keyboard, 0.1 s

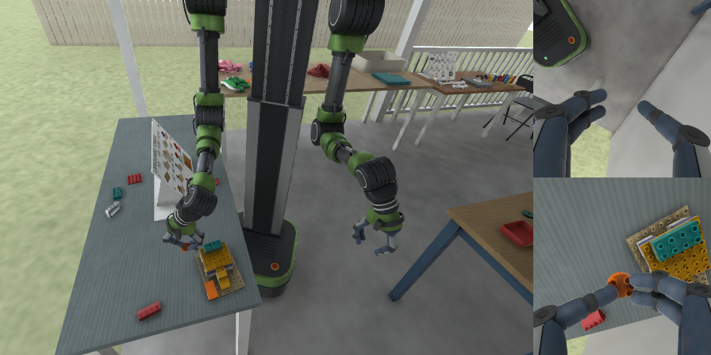R -215 764 511, 1 100 0, 100 -1 5, 12, tips 0 -13 127, 12 16 131, -12 16 131. L 350 609 443, 0 100 0, 67 0 -74, 38, tips 0 28 146, 12 -26 146, -12 -27 147. Base. Camera 879, 5 65 76, 100 -8 0

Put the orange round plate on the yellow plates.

R> d17 f8 s6 q5 x12 L> x1
